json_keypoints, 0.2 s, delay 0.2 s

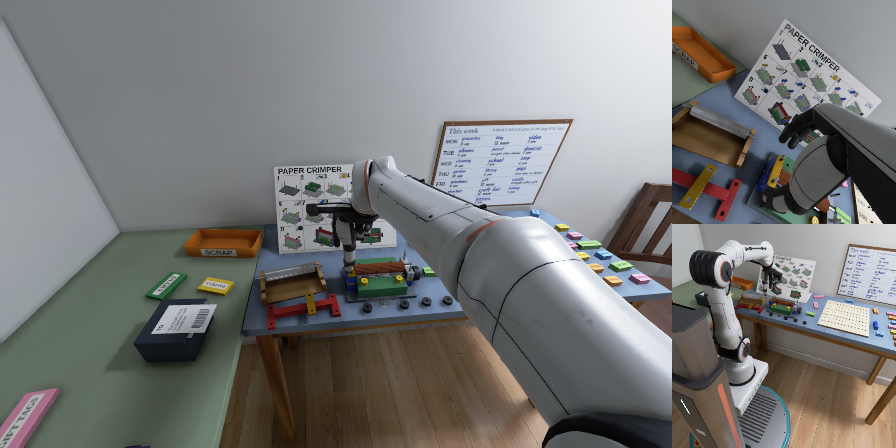R 562 66 138, 0 3 -100, 100 3 0, 84, tips 21 14 176, 34 119 177, 9 120 177, -14 58 93, -30 55 84. Base. Camera 29 147 577, 84 -9 -54, -11 -99 0
{"arm": {"points": [562.8, 62.0, 258.4, 510.3, 63.8, 138.5, 614.5, 67.4, 138.3], "thumb": [21.4, 13.6, 176.4], "index": [33.7, 118.7, 177.4], "middle": [8.6, 119.5, 177.4], "ring": [-14.0, 57.6, 93.3], "little": [-30.1, 55.2, 84.4]}, "base": [0.0, 0.0, 0.000]}

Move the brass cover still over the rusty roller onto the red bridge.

{"arm": {"points": [575.0, 45.9, 208.8, 523.2, 47.9, 88.8, 627.1, 46.5, 88.9], "thumb": [20.6, 13.6, 176.4], "index": [33.6, 118.2, 177.4], "ring": [-14.1, 57.6, 93.2], "little": [-29.9, 55.2, 84.0]}}
